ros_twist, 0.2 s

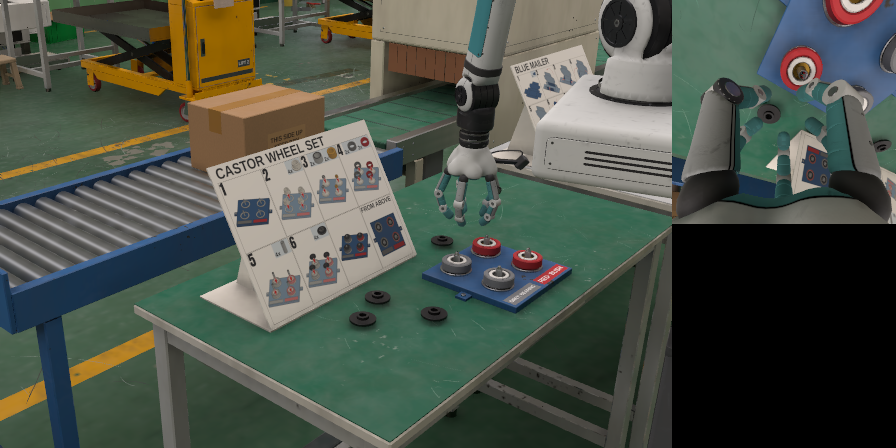R 383 -278 88, 0 0 -100, 62 79 0, 58, tips 0 -37 147, 36 -11 147, 22 30 147, -22 30 146, -35 -12 146. Base. Camera -47 1240 722, 40 -83 -39, -90 -44 1

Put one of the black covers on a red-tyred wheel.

twist: {linear: {x: 0.170, y: -0.043, z: -0.053}, angular: {x: 0.00, y: 0.00, z: 0.00}}
gripper: {position: 0.058}
thumb: {thumb_x: 0.000, thumb_y: 0.000, thumb_z: 0.000}
index: {index_x: 0.000, index_y: 0.000, index_z: 0.000}
middle: {middle_x: 0.000, middle_y: 0.000, middle_z: 0.000}
ring: {ring_x: 0.000, ring_y: 0.000, ring_z: 0.000}
little: {little_x: 0.000, little_y: 0.000, little_z: 0.000}
cmd_vel: {linear: {x: 0.000, y: 0.000}, angular: {z: 0.00}}
